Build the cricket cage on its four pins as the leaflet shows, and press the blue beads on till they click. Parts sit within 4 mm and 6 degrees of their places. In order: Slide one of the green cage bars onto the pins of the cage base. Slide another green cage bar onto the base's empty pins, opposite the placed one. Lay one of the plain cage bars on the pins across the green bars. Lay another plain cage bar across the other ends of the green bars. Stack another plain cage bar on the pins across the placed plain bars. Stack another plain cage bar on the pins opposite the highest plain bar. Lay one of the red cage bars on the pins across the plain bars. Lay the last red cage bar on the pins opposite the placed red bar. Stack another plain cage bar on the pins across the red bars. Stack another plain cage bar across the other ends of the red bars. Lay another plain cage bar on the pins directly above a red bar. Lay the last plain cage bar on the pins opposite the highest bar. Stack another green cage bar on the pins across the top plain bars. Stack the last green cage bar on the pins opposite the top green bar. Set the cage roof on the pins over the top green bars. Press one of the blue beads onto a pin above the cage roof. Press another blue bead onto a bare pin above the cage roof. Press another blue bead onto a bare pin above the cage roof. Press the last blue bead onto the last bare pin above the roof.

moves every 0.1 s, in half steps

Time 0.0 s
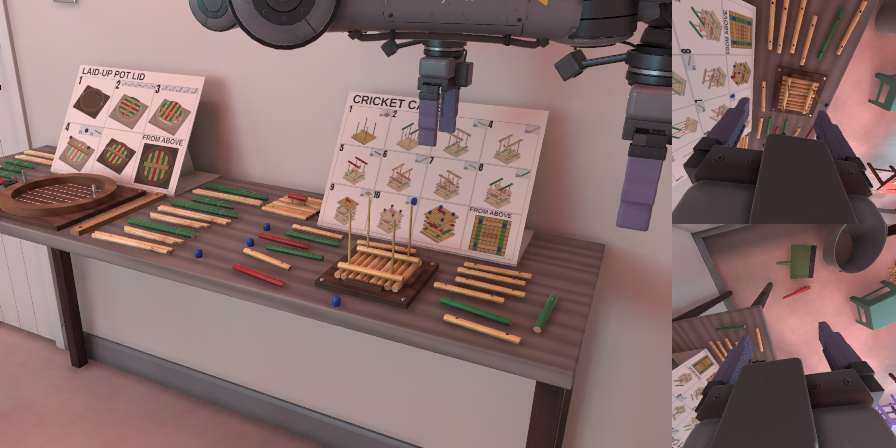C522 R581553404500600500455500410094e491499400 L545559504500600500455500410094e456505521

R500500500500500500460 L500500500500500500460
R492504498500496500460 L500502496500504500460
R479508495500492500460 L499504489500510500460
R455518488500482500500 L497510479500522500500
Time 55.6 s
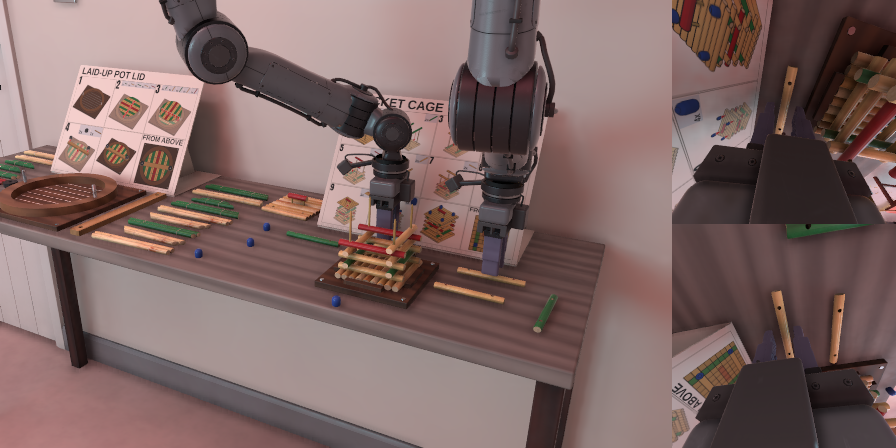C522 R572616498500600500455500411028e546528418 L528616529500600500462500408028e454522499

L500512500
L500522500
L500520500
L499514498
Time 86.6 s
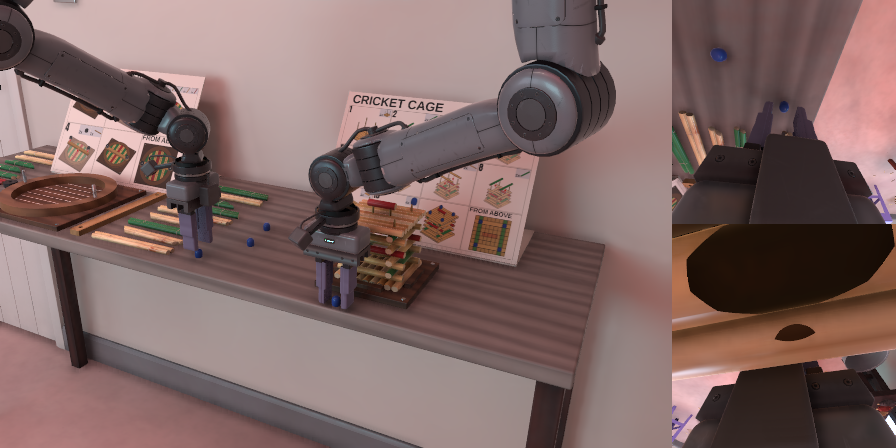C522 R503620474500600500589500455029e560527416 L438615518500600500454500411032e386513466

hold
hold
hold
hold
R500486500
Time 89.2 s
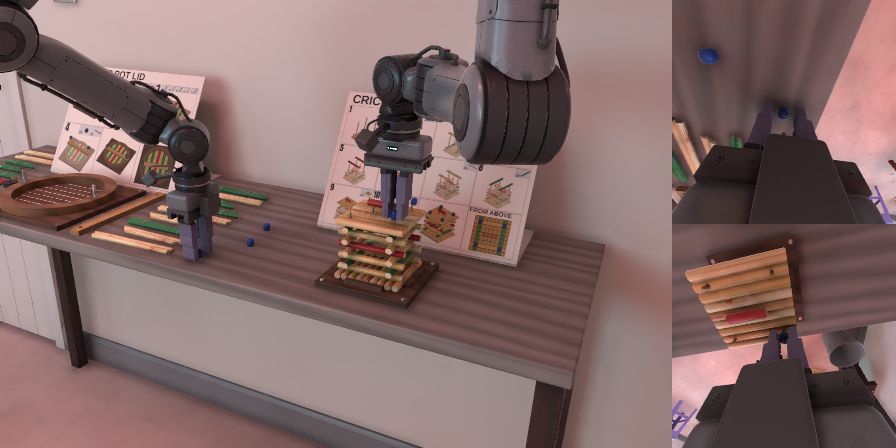C522 R527587486500600500589500455013e544526400 L438620518500600500454500411028e387513468

hold
R500502500
L500500500
hold
hold
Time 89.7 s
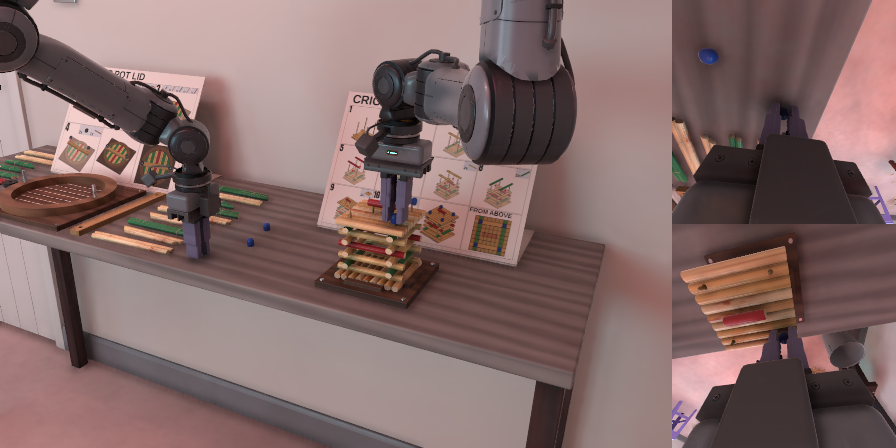C522 R527588485500600500589500455013e545526400 L438620518500600500454500411014e387513468

hold
R500508500
R500514500
R500514500
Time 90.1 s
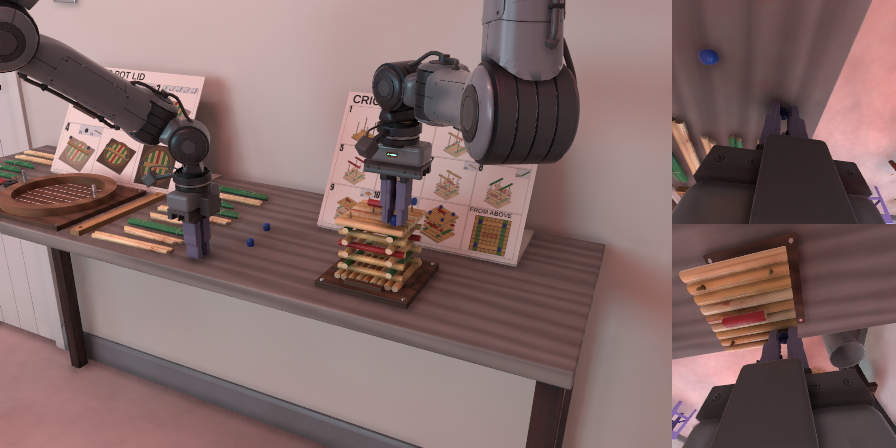C522 R527589486500600500589500455013e546526400 L438620518500600500454500411014e387513468

R500516500
R500516500
R500514500
R500506500
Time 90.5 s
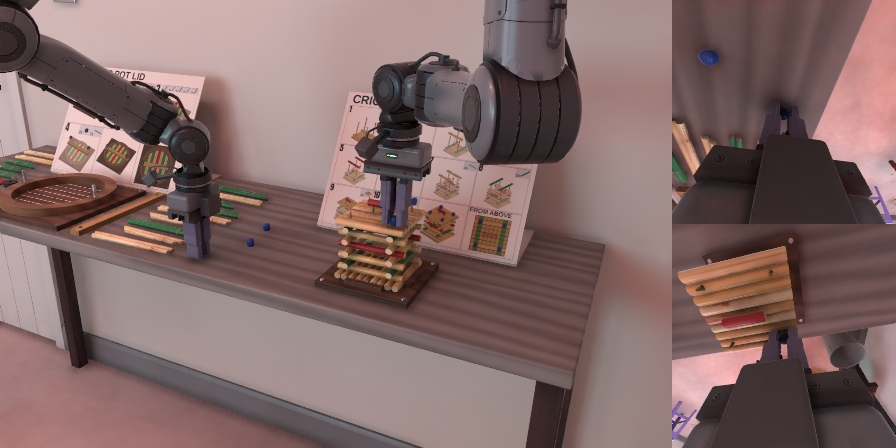C522 R527589486500600500589500455013e546526400 L438620518500600500454500411014e387513468

R499500498500500500512
hold
R500500500
hold
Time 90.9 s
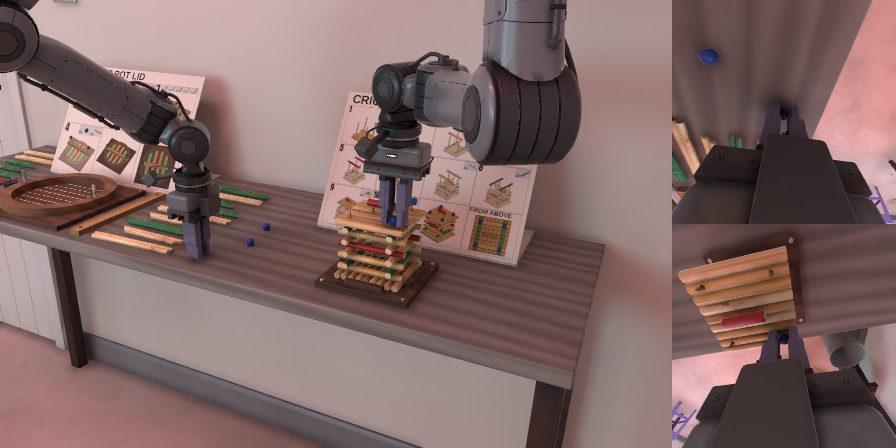C522 R527589485500600500589500455016e546526400 L438620518500600500454500411014e387513468

hold
hold
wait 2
R500492500 L500488500
R501482497 L503472498
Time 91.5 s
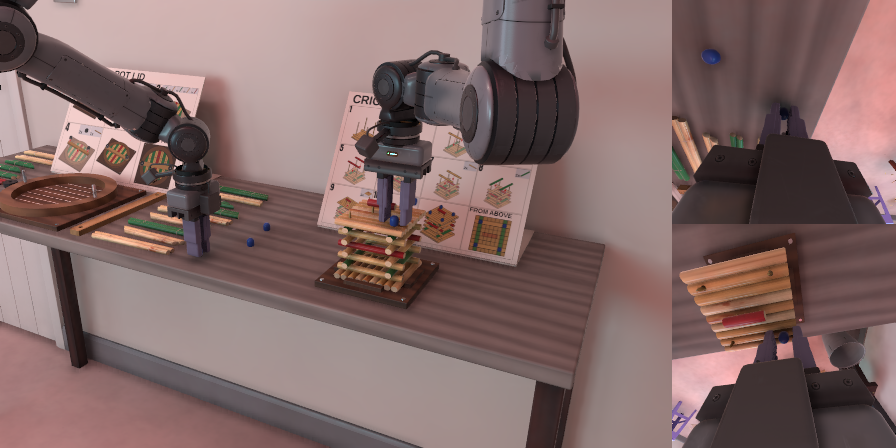C522 R527588485500600500589500455025e546526400 L438618518500600500454501411014e387513468

R497476486 L519452494
R496476468e480492472 L544440484
R496486445e497486454 L569444475
R495496425e524478436 L591454470
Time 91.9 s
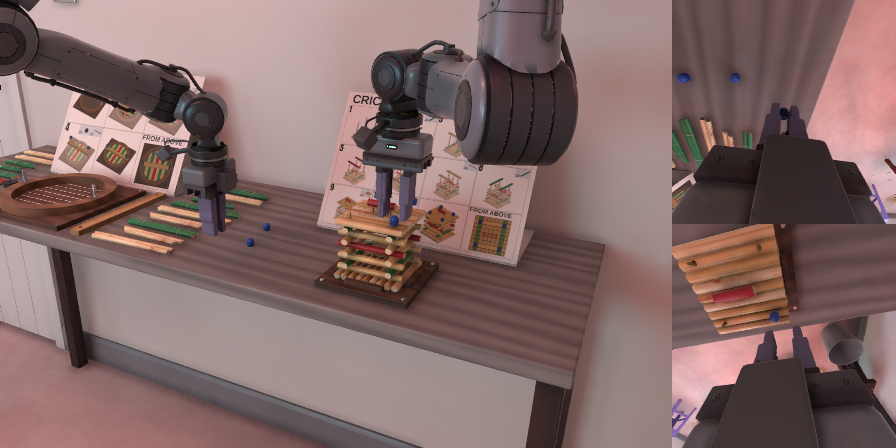C522 R526584479500600500589500455025e543524393 L447607515500600501454501411014e389514463

R499500416e540472429 L600460466
R506500421e543468434 L600460466
R534500451e510474448 L597460468
R564500483e464484465 L598460470
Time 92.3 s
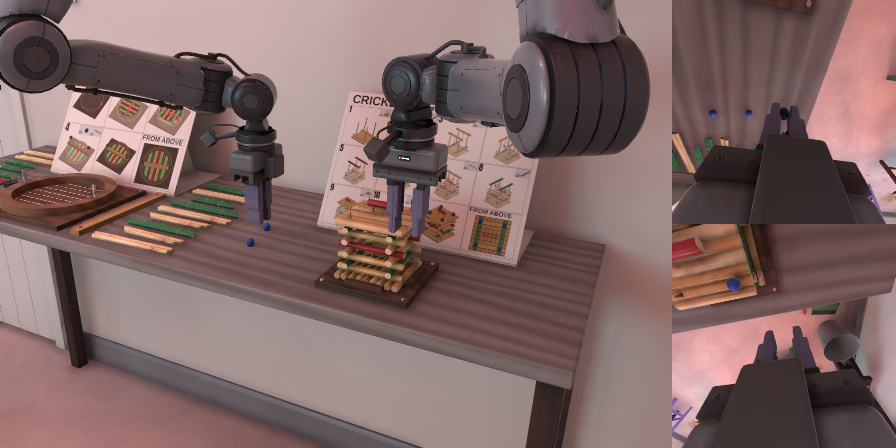C522 R531584463500600500589500455025e550518380 L471597507500600500454500411014e400519460

R579502506e430496486 L598460470
R582502516e419504511 L597460468
R584500519e422508532 L599458467
R580500519 L597460468
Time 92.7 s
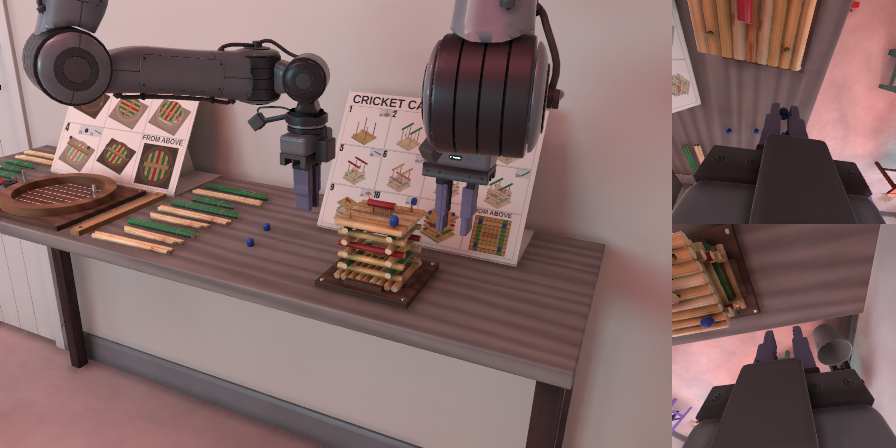C522 R547584465500600500589501455025e533519381 L490589501500600500454500411014e413524462

R570500518 L589464471
R556500514 L579468474
R536502507 L555480480
R519504505 L530492488
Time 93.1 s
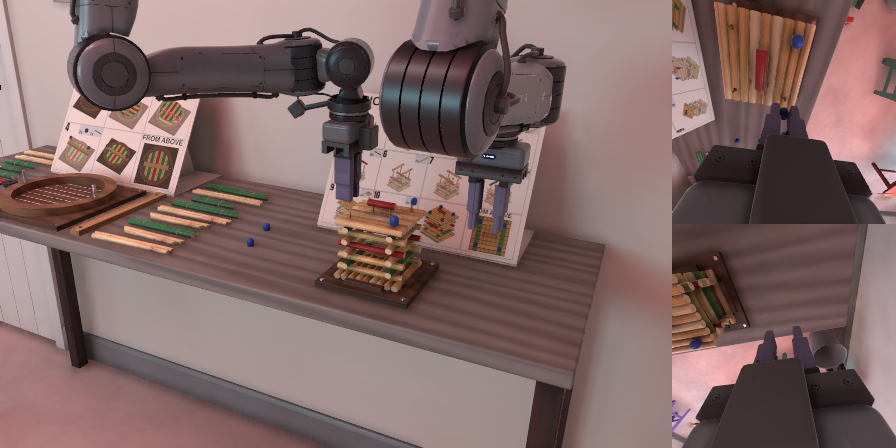C522 R560584468500600500589500455025e526521390 L508582495500600500454500411014e425527464

R506504503 L510498494
L503500501
hold
L500500500
L500502500
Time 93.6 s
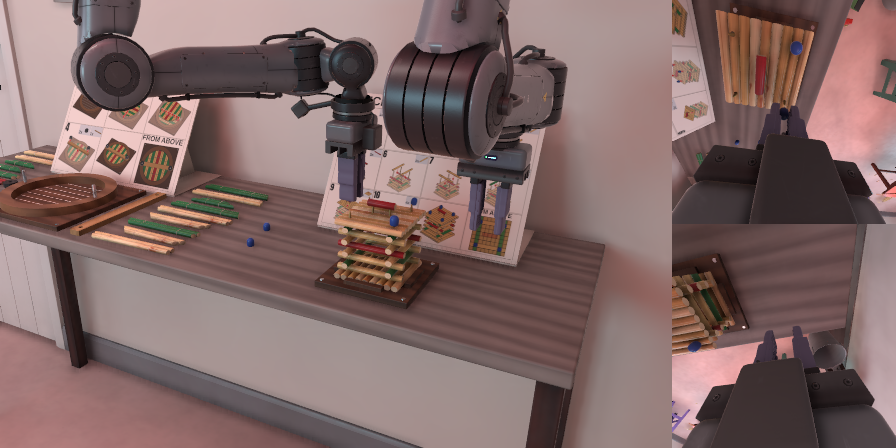C522 R560585469500600500589500455025e527521390 L509582495500600500454500411014e426527465

L500512500
L499520498
L499520498
L500516500
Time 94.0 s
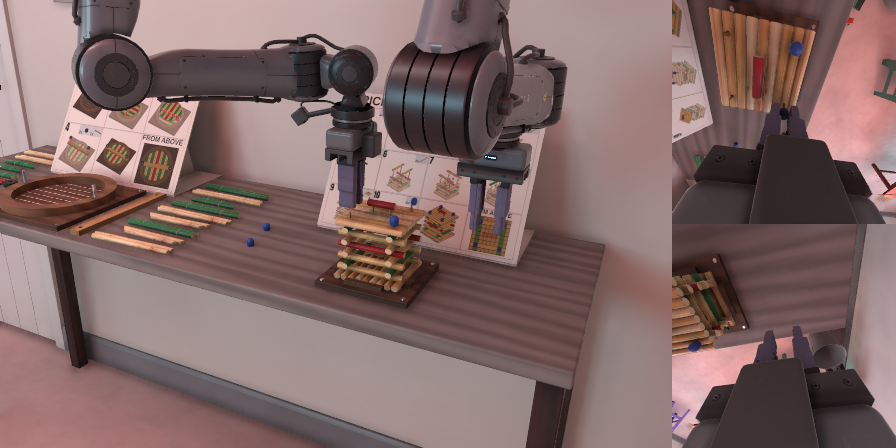C522 R560585469500600500589500455025e527521390 L509585494500600500454500411014e425527467

L498516501
L498516501
hold
hold
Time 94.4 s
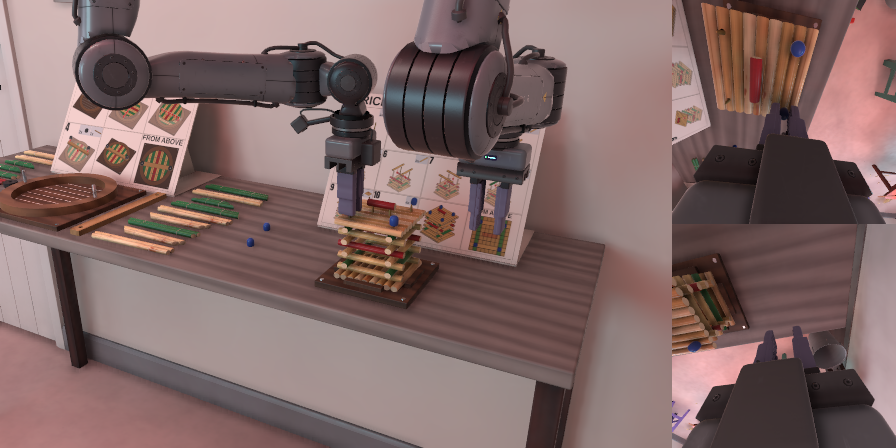C522 R560585469500600500589500455025e527521390 L509588495500600500454500411014e425527469

hold
L500508500
L500514500
L500514500
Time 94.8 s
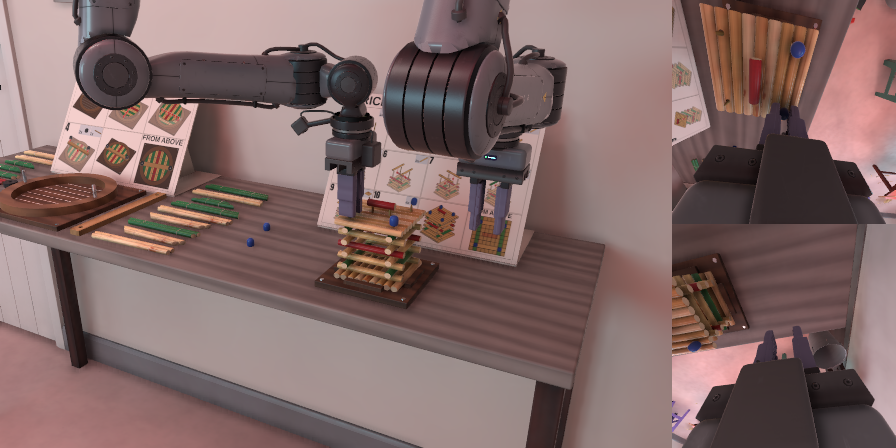C522 R560585469500600500589500455025e527521390 L509589494500600500454500411014e425527470

L500518500
hold
L500514500
L500506500
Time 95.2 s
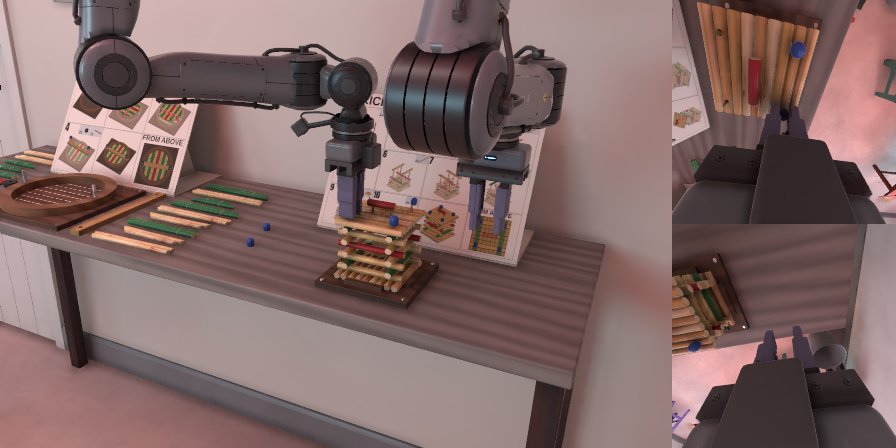C522 R560585469500600500589500455025e527521390 L509589494500600500454500411014e425527470

L500500500500498500512
hold
L500500500
hold
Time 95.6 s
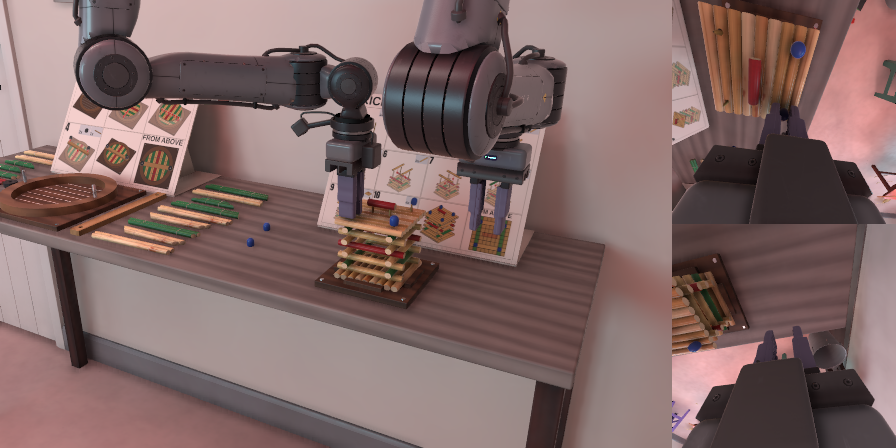C522 R560585469500600500589500455025e527521390 L509589494500600500455500411014e425527470

hold
hold
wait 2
L498486501
L492476507500500500506
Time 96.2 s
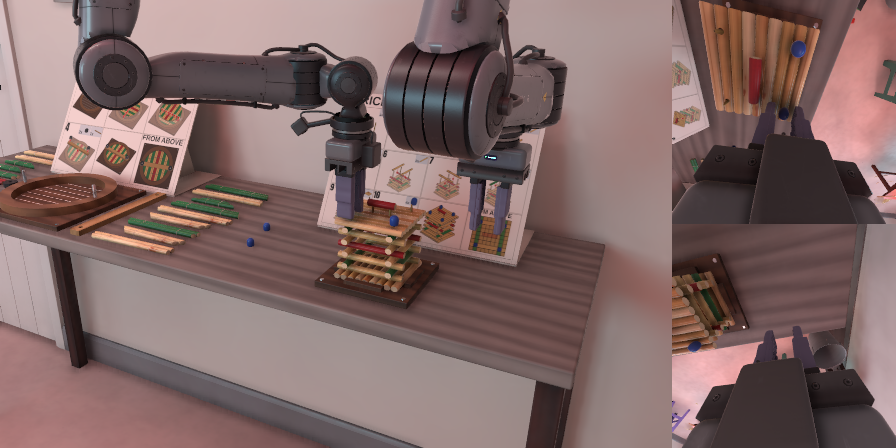C522 R560585469500600500589500455025e527521390 L509588495500600500455500411026e425527469

L472478523
L446486542
L426502556
L418518562
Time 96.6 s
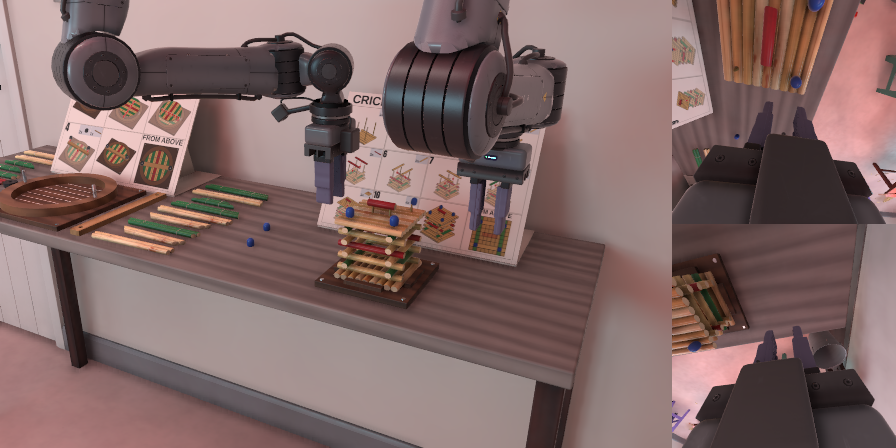C522 R560585469500600500589500455025e527521390 L500585501500600500455500411032e421526462

L421536563
L424550561
L425556558
L427556557
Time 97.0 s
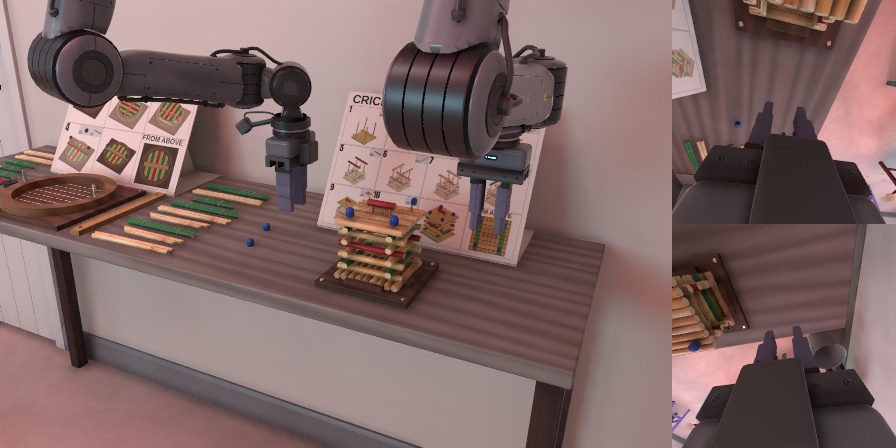C522 R560585469500600500589500455025e527521390 L481595516500600500455500411032e415525462

L428558556
L428558556
L434554553500500500500
L444548543
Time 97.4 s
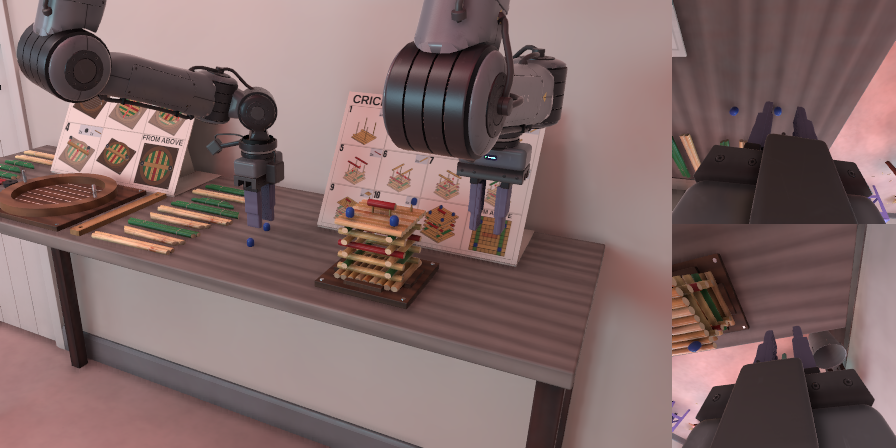C522 R560585469500600500589500455025e527521390 L467607527500600500455500411032e409524470

L468538525
L487530510
L498516501
hold
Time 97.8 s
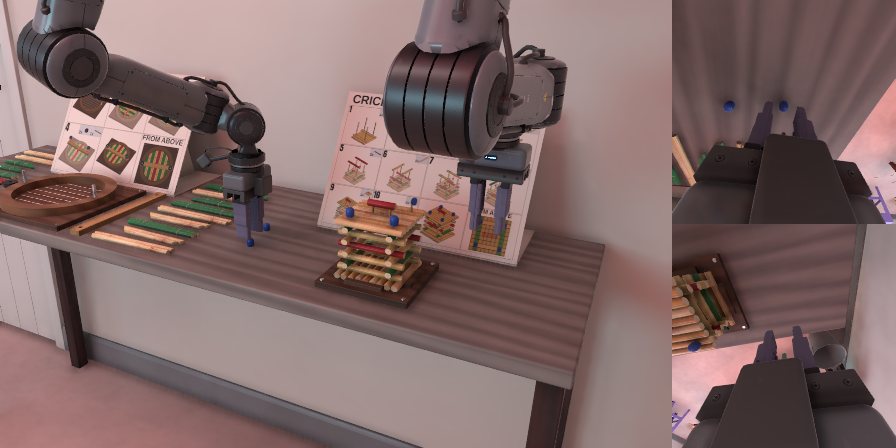C522 R560585468500600500589500455025e527521390 L461615532500600500455500411032e407523475

L500500500
hold
L502502499
L502514499
L500526500
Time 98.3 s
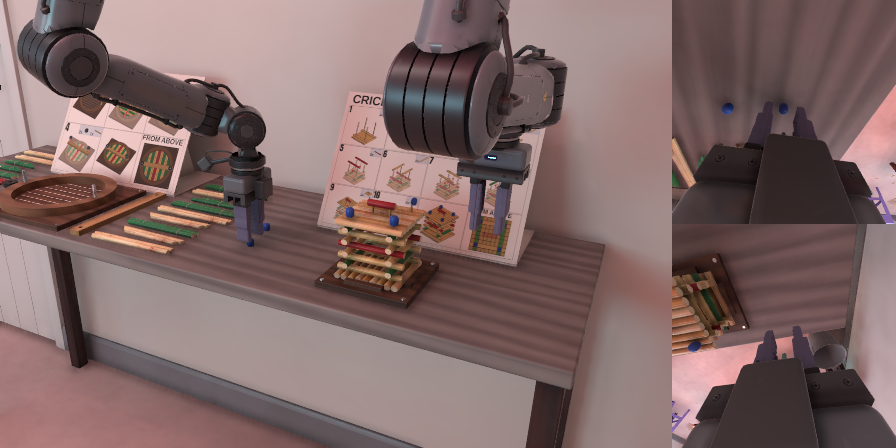C522 R560585469500600500589500455025e527521390 L461617532500600500455500411032e406523475

L498522501
L499514498
L500508500
hold
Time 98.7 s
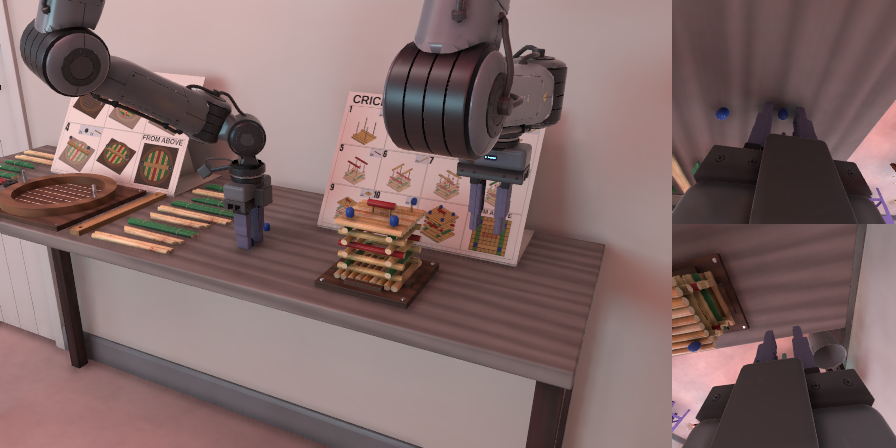C522 R560585468500600500589500455025e527521390 L461620532500600500455500411032e406523477

hold
L500500500500500500468
hold
hold
hold
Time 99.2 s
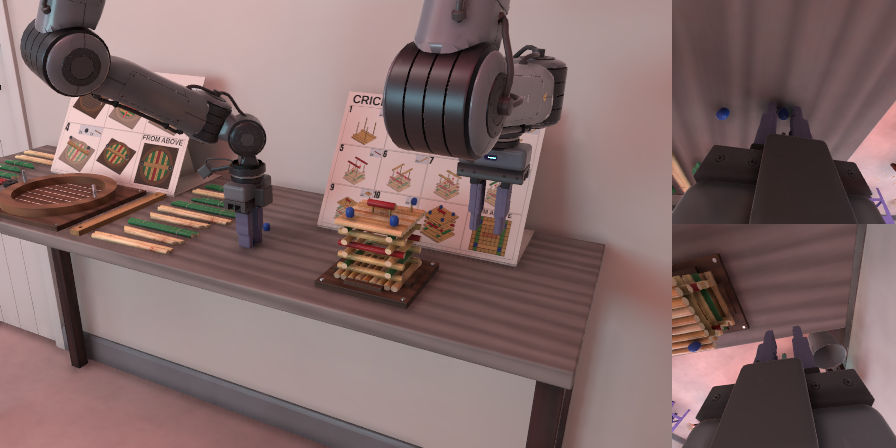C522 R560585469500600500589500455025e527521390 L461620532500600500455500411015e406523477

hold
hold
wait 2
L500486500
L503470498
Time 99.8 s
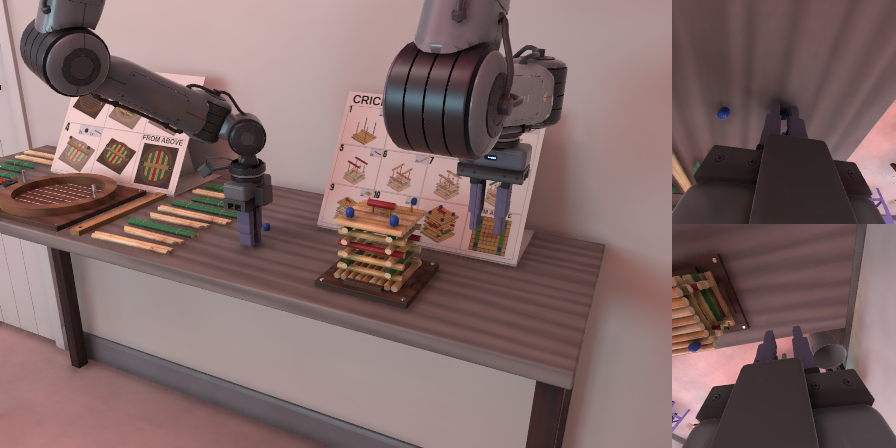C522 R560585469500600500589500455025e527521390 L461620532500600500455500411013e406523477

L518452492
L538440486
L565440477
L586448473
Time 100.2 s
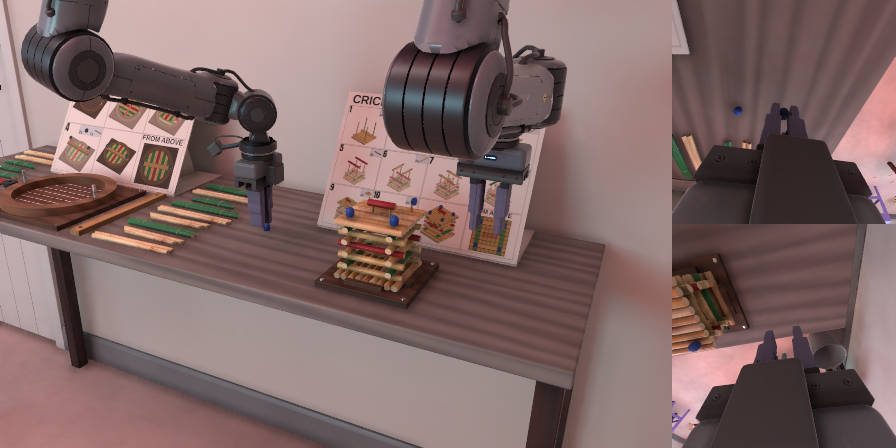C522 R560585469500600500589500455025e527521390 L469607529500600500455500411013e411525471

L595452469
L594452468
L593452466
L594452468
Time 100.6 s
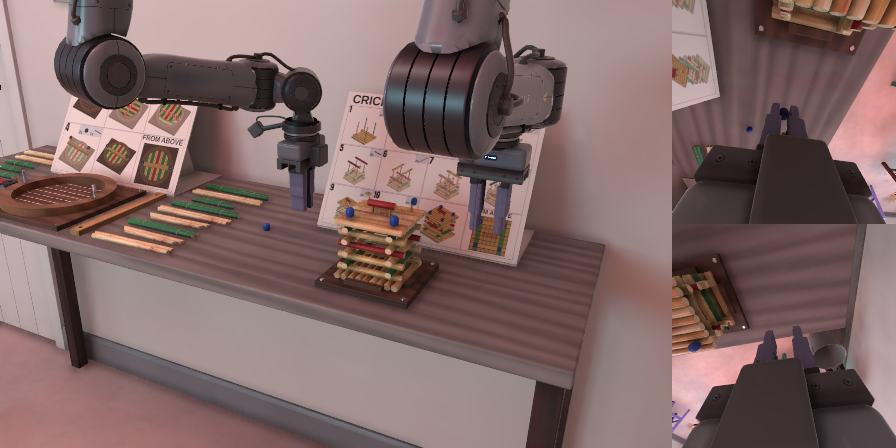C522 R560585469500600500589500455025e527521390 L490596522500600500455500411013e422527469

L595450469
L593452469
L585456471
L573462475
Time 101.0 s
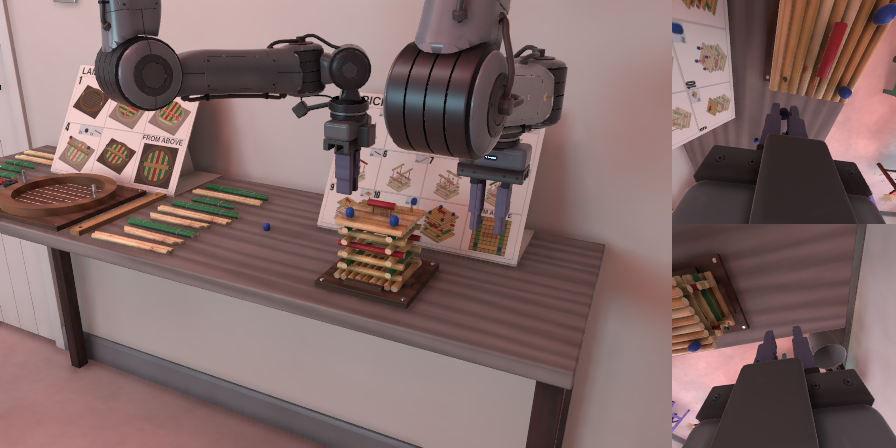C522 R560585469500600500589500455025e527521390 L510585515500600500455500411013e435528470

L552476482
L530490488
L511498496
L502500499
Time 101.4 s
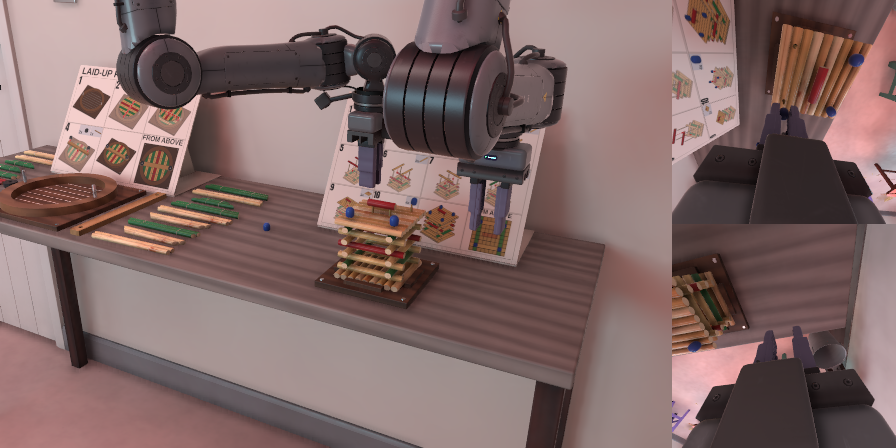C522 R560585469500600500589500455025e527521390 L518582512500600500455500411013e441528471

L500500500
hold
L500502500
L500512500
L500522500
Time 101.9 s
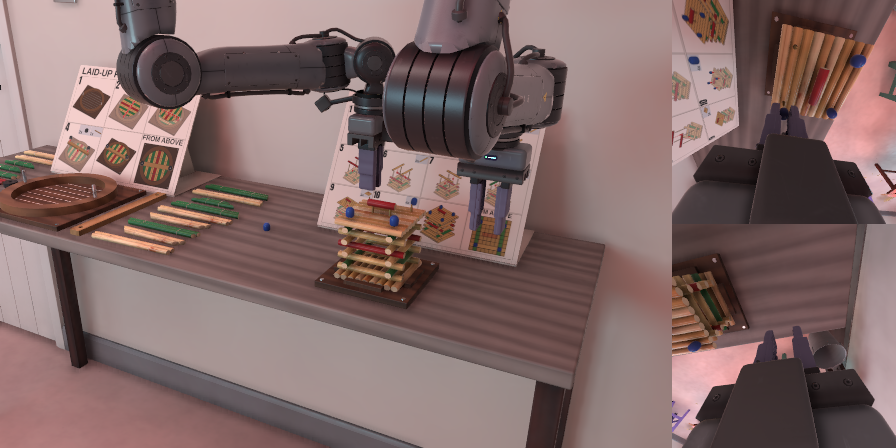C522 R560585469500600500589500455025e527521390 L518584512500600500455500411013e440528472

L500520500
L500514500
L500514500
L500516500
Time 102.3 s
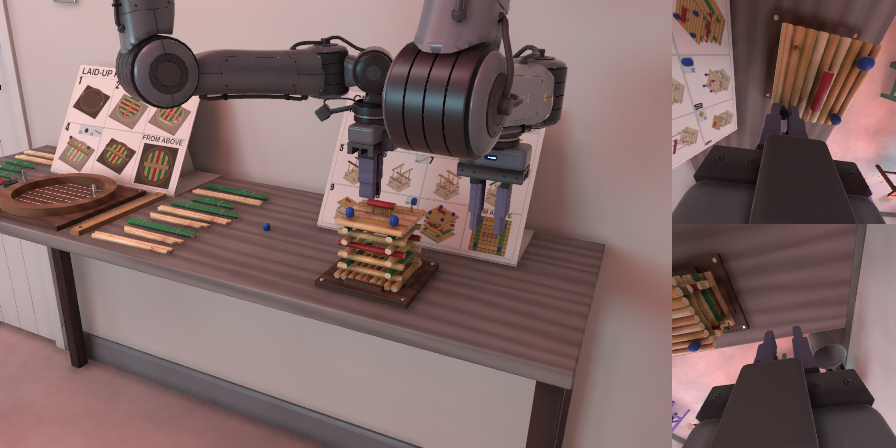C522 R560585469500600500589500455025e527521390 L518587512500600500455500411013e439528474

L498510501
hold
L500500500
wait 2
L500508500
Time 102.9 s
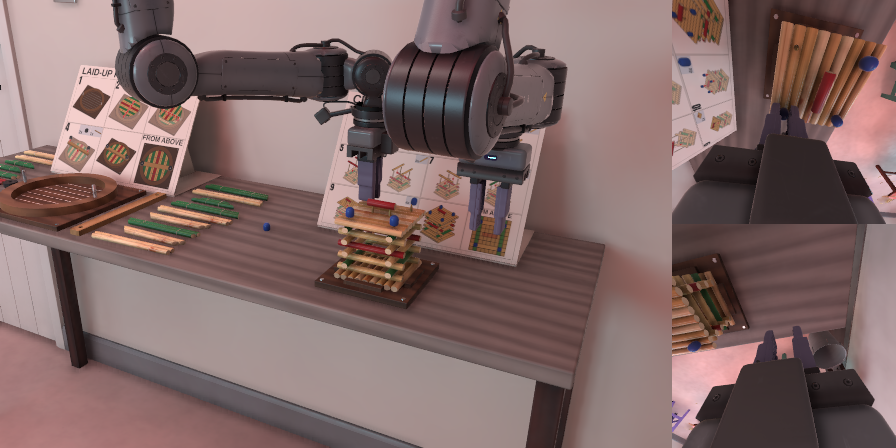C522 R560585469500600500589500455025e527521390 L518588512500600500455500411013e439528475

L500514500
L500514500
L500518500
hold
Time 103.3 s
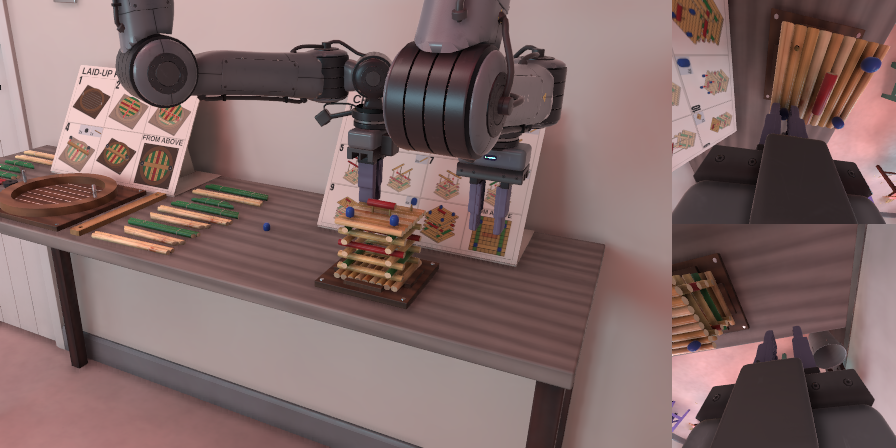C522 R560585469500600500589500455025e527521390 L518589512500600500455500411013e439528476

L499514498
L498508497
L499502498500500500513
L500500500
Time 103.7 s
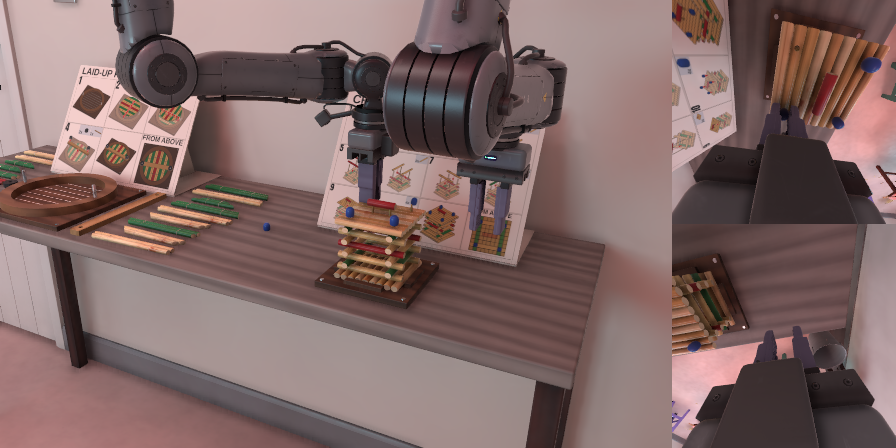C522 R560585469500600500589500455025e527521390 L518589512500600500455500411013e438528476

hold
hold
hold
hold
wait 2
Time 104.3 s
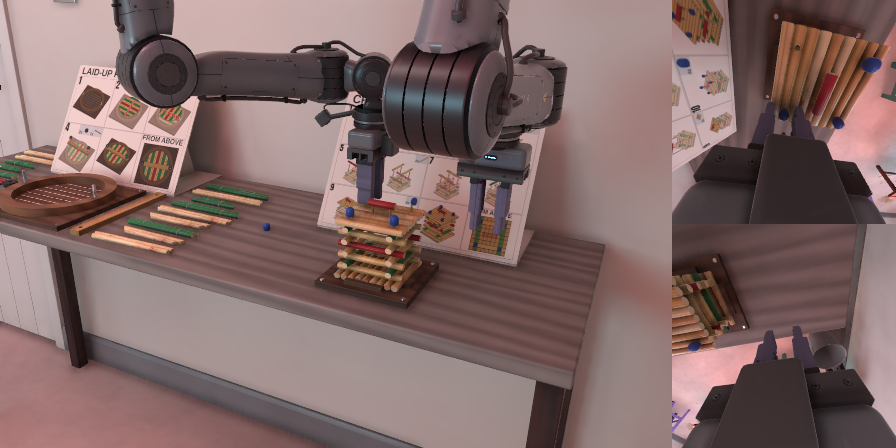C522 R560585469500600500589500455025e527521390 L518589512500600500455500411026e439528476

L498486501
L491474505500500500506
L468478525
L441488547
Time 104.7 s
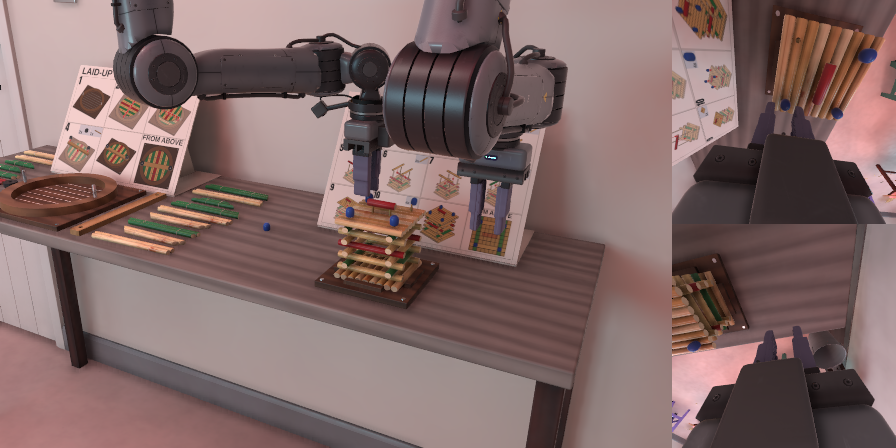C522 R560585468500600500589500455025e527521390 L515585515500600500455500411026e438528472

L421502560
L415518566
L417536565
L421548563
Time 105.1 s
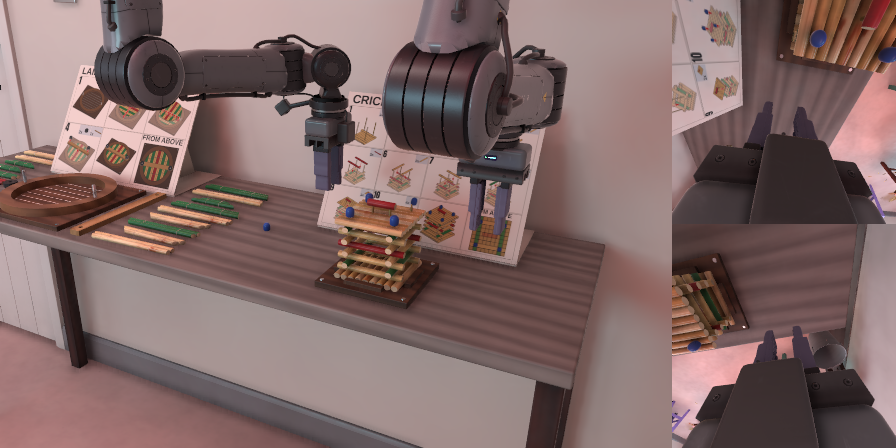C522 R560585468500600500589500455025e527521390 L497589529500600500455500411032e433528470

L422554562
L422556562
L424556561
L425556558
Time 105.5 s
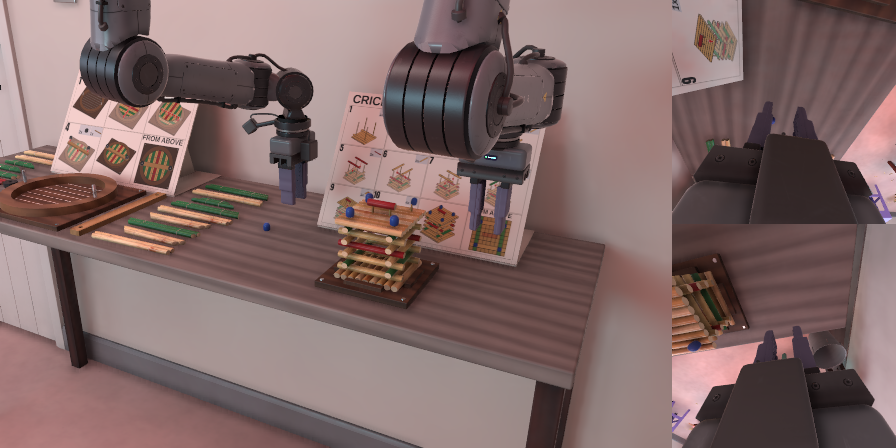C522 R560585469500600500589500455025e527521390 L482600541500600500455500411032e426527478

L430554555
L440550548
L462540530
L485532511
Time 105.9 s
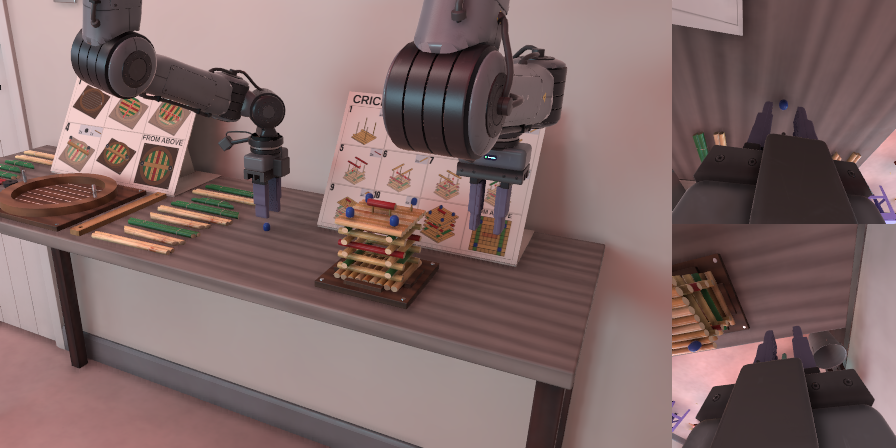C522 R560585469500600500589500455025e527521390 L468612552500600500455500411032e420526487

L498518501
hold
hold
hold
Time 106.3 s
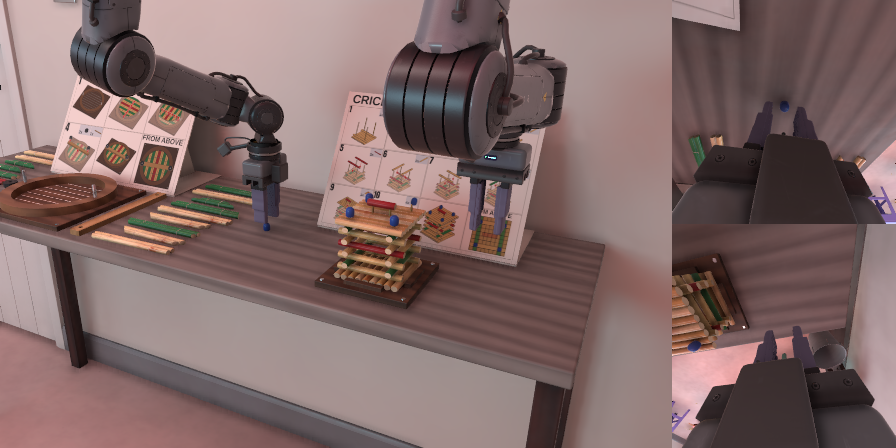C522 R560585469500600500589500455025e527521390 L467615552500600500455500411032e419525489

hold
hold
L499514498
L499526498
L500524500
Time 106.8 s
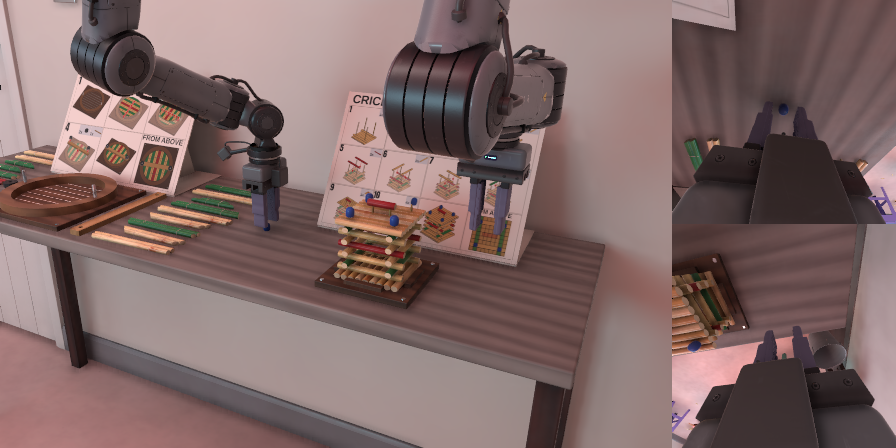C522 R560585469500600500589500455025e527521390 L466618552500600500455500411032e419525490

L501516502
hold
hold
L499500498501500502468
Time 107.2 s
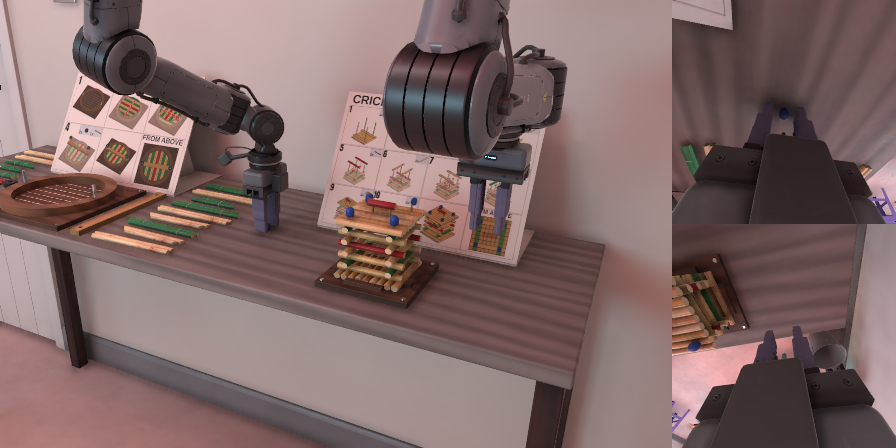C522 R560585469500600500589500455025e527521390 L467620552500600500455500411032e419525491

hold
L500500500
hold
hold
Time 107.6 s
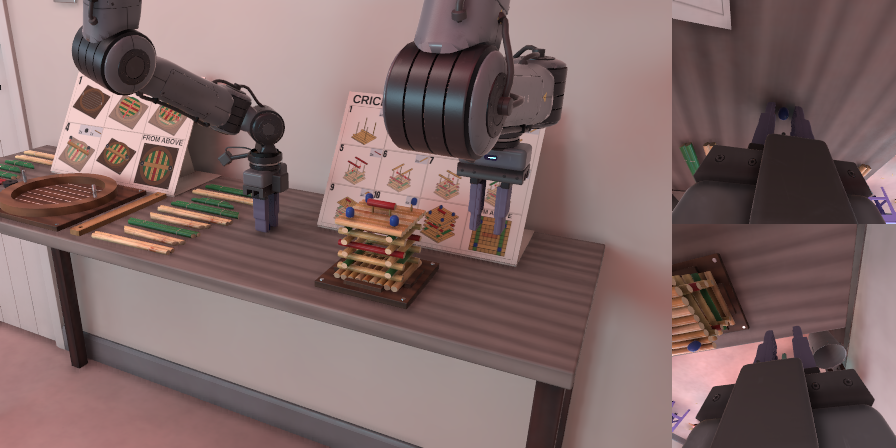C522 R560585469500600500589500455025e527521390 L467620552499600500455500411026e419525491

hold
hold
hold
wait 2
L500488500
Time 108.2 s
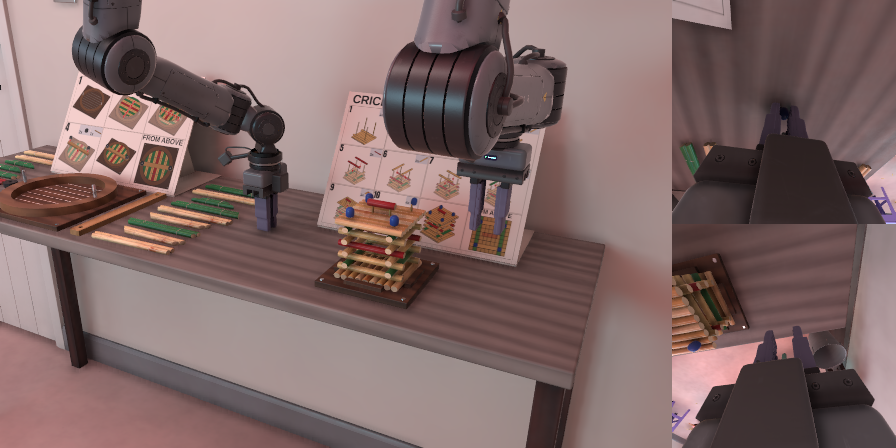C522 R560585469500600500589500455025e527521390 L467619552499600500455500411014e419525491

L503472498
L520454491
L541442479
L568448466
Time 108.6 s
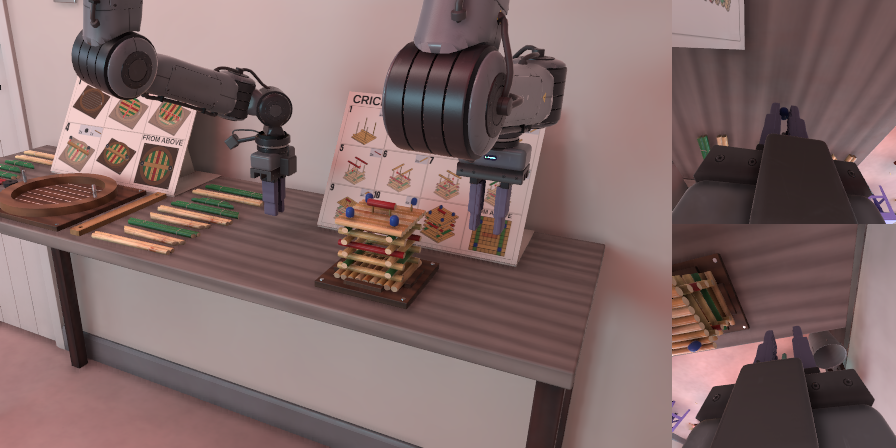C522 R560585469500600500589500455025e527521390 L473609549500600501455500411014e421526486

L587458458
L595464456
L596464455
L595464456
